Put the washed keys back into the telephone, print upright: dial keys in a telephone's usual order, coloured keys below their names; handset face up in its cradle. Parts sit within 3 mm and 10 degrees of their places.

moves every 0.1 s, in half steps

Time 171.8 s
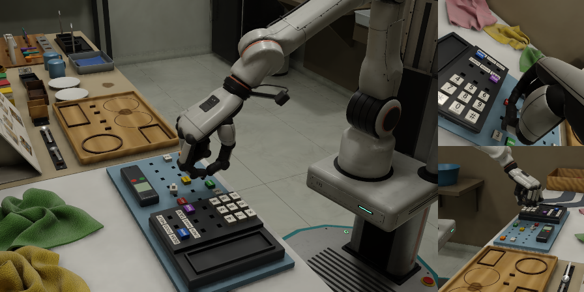C528 R498641479499600501411500455000t525556652i527576655m509563591r486559582l469559574e604547558

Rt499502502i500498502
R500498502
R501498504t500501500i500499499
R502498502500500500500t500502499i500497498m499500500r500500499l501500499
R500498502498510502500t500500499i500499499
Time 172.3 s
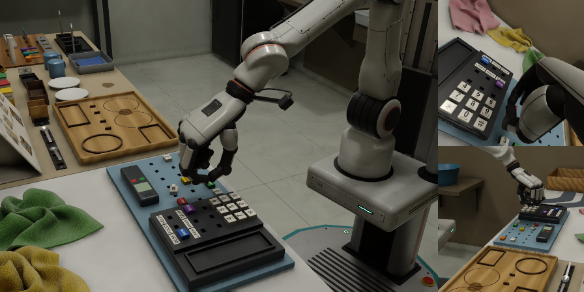C528 R499641476499600501411500455000t524557655i526576657m509562605r486557593l470556584e604547557

R497500503495526503500t500493501i499507500r500501500l501500500
R496500507493534505500t500488501i498513500m500500501r500500501l500500501
R496498507493534505500t500488501i498514500
R494498509493536505500t500492500
R492500510495536505500i500504500
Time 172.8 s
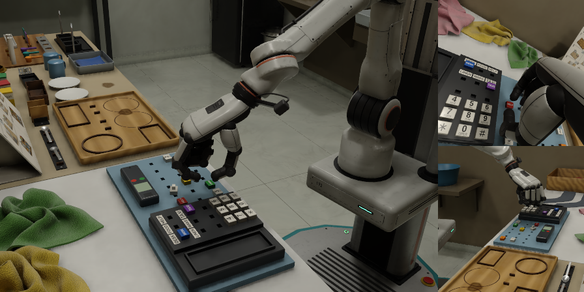C528 R497641477495600495401495484010t524544655i525589656m509562606r486557594l470556585e605547557

R489502512495534505500
R487500513495534505500
R484500515493536505500
R482500514493536505500
R482500516495534503500
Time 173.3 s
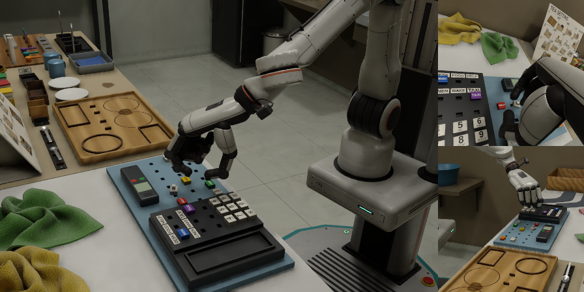C528 R492641480488599490402490518012t524543655i525590657m509562606r486557594l470556585e603547554

R480498518495534503500
R479500520495534505500
R479502520495536505500
R479502520495536505500
R479504520493534505500
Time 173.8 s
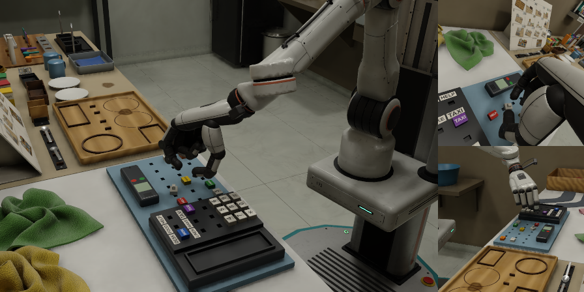C528 R486641485481598489414489550012t524543655i525590657m509562606r486557594l470556585e598548549

R480508516493534505500
R484512515495536503500
R487514511495534503500
R490516510495534505500
R492518508493536505500
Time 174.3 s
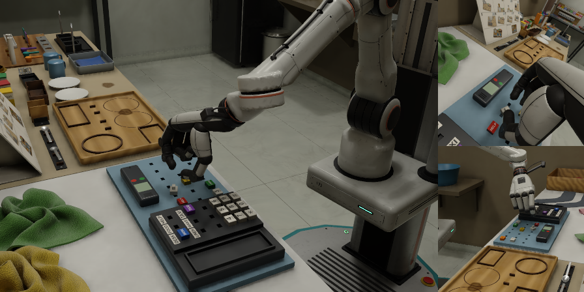C528 R481644489474596490436490576012t524543655i525590657m509562606r486557594l470556585e591551542

R494518507493536505500
R497518505495534503500
R497518503495534503500
R498516502493534505500
R500514502493534505500
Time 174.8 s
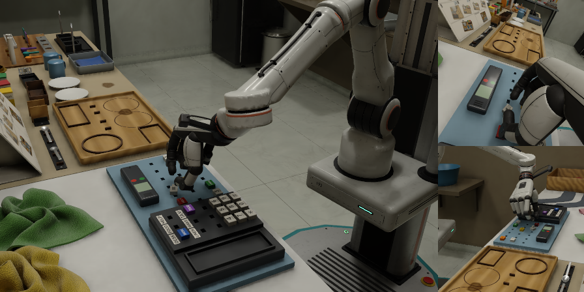C528 R480649490467594494466494594012t524543655i525590657m509562606r486557594l470556585e584556534

R502512502493534505500
R502510500493534503500
R502508500493528503500
R500508502495520503500
R500506502498512502500
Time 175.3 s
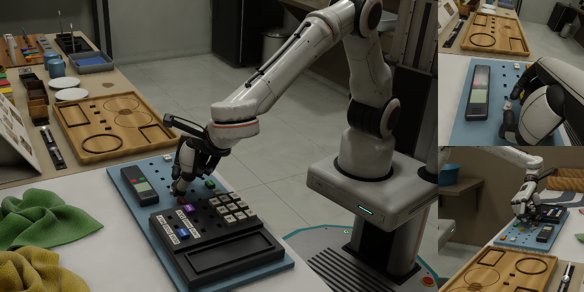C528 R480652490462593499494499600012t524543655i525590657m509562606r486557594l470556585e578560529

R500504502
R502502502
R502502502
hold
hold
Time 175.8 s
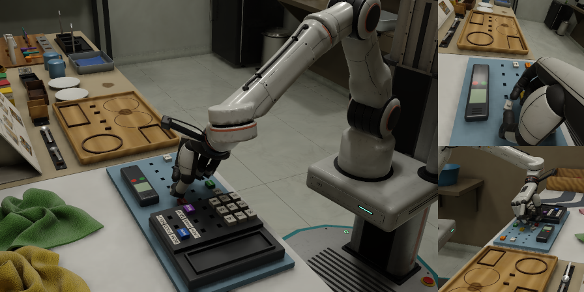C528 R479653490462593499495499600012t524543655i525590657m509562606r486557594l470556585e577561528

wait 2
R501500506
R500502510500502500500
R499504512
R499504512
R500504510
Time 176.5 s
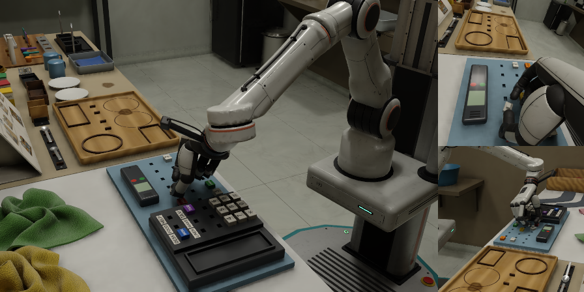C528 R479655492462593499496499600012t524543655i525590657m509562606r486557594l470556585e577561529

R501506504
R502510502
R502508500
R500504500
R500502502
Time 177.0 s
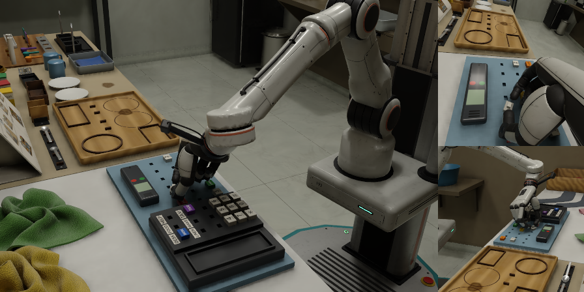C528 R479657493462593499496499600012t524543655i525590657m509562606r486557594l470556585e577561528

R502500502
hold
hold
Rt500507500i500496500
Rt500508500i500495500
Ri500495500
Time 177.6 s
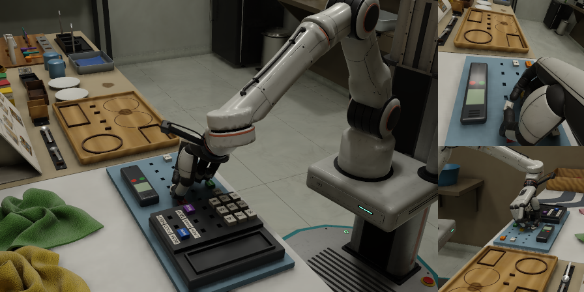C528 R479657493462593499496499600005t524548655i525588657m509562605r486557594l470556585e577561528

Ri500495500
Rt500498499i500498499
Rt501501498i501496498m500500497r500501497l501500498
Rt501504497i501494497m500499495r500500496l501500496
Rr500500496
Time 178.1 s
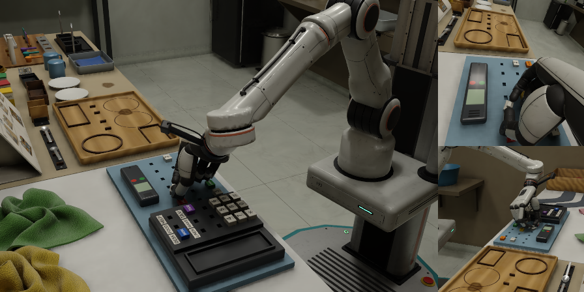C528 R479657493462593499496499600005t525548655i525586657m509561603r486557591l470556583e577561528

Rt500506497i501494497m500500495r500500496l501501496
R500494502m500500495r500500496l501501496
R500490502r500501496
R502486502m500500496r500501496l500501497
R502484502500500498500m500500496r500501496l500501497
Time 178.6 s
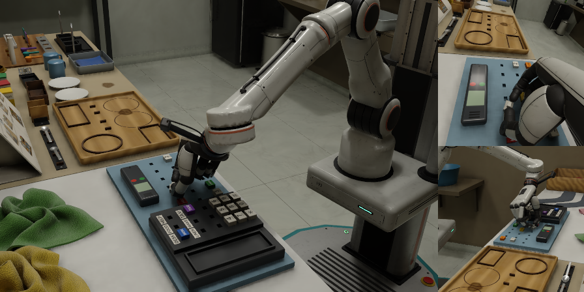C528 R479655493462593499496499600004t524548655i525586657m509561596r486558586l470557577e577561529

R501478504503496495500
R500478508505492487500m500501496r500501496l500501497
R502482517509490477500
R502488527512486472500
R505492534511484470500m500502498r499502498l500501499
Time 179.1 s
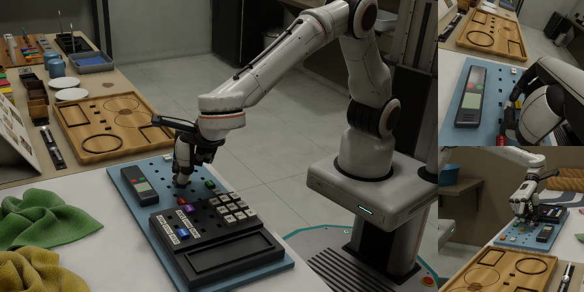C528 R480651496478597504487493599005t524548655i525586657m509562590r486559581l469559573e576561530

R507494534511484468500
R507496534513484468500
R507500534513484468500
R507500532513484470500
R506500530513484470500
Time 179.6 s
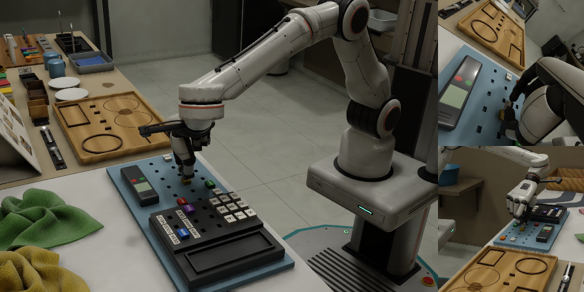C528 R483651506507599514469489595006t524548655i525586657m509564589r486560580l469560573e571563531

R504500526513484468500
R505504524513484468500
R503504521513484470500
R502504519513484470500
R502506517513484468500
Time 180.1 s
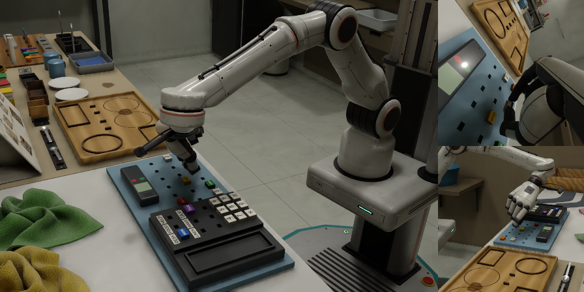C528 R486651513532590529452490587006t524548655i525586657m509564589r486560580l469560573e565568528

R503508515513484468500
R502508511513484468500
R500508508513484468500
R501510506513484470500
R499510504510486472500
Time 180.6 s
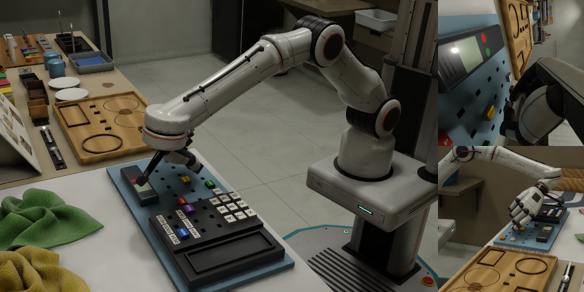C528 R487652516552573545437496578006t524548655i525586657m509564589r486560580l469560573e558576523

R500508500509490479500
R500504500505494487500
R502500500
hold
hold
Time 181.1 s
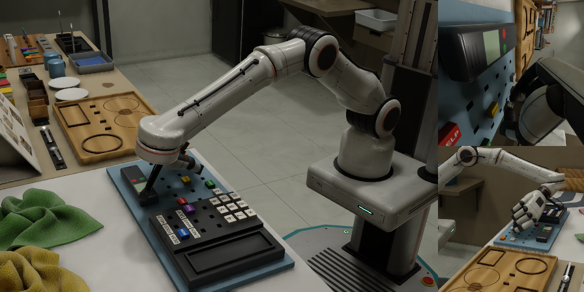C528 R487653516557564551433500574006t524548655i525586657m509564589r486560580l469560573e555581521

R502504502
R502508502
R502508502
R502506500
hold
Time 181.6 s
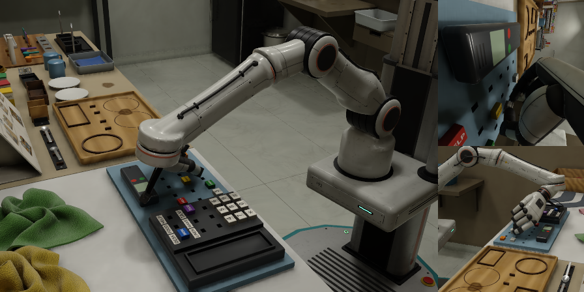C528 R487655516557564551433500574006t524548655i525586656m509564589r486560580l469560573e555581521

hold
hold
Rt500503499i500497499
Rt501500500i500499500
Rt500499500i500501500
Rt500498500i500502500
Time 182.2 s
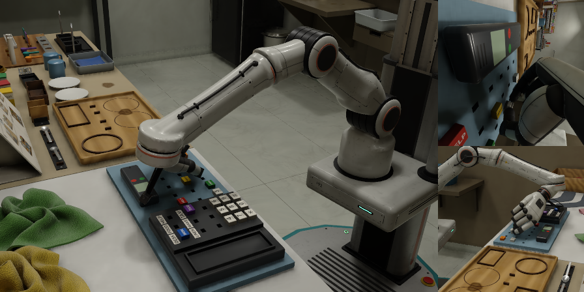C528 R487655516557564551433500574006t525547655i525586657m509564589r486560580l469560573e555581521

Rt500497500i500503500
Rt500497500i500503500m500499506r500500504l501497503
Rm500499508r500498505l500498504
Rm500499508r500496506l501497508
Rt500499500m500500509r500498507l500499505
